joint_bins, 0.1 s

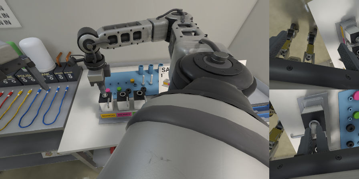R joints 89 72 -92 121 -92 88 12, 363 -296 196, 0 0 -100, 60 -80 0, 11. L joints 117 -1 -99 80 -62 86 -102, 396 -78 335, 0 0 -100, 0 -100 0, 110. Torso joints 466. Base. Head -61 46. Camera 79 -70 540, 34 -61 -72, -87 -49 0

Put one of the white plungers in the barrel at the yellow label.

128 128 128 128 128 128 129 55 128 128 128 128 128 128 128 255 128 128 128 128 128 128
